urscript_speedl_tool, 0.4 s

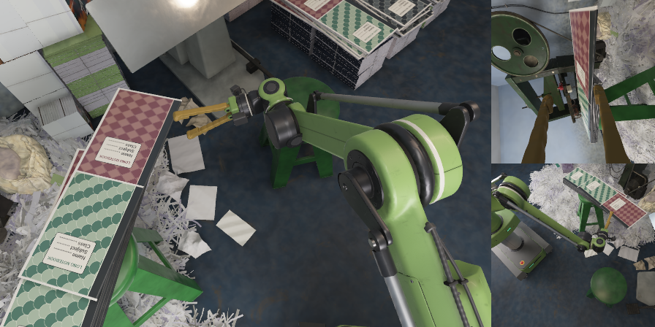R -215 820 537, -96 16 -22, 16 99 3, 85. Camera 1482, -5 89 45, 100 6 0

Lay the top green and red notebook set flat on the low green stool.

speedl(in_tool([0.012, 0.119, 0.149, 0.33, -0.01, 0.00]), a=5)
rq_move(97)
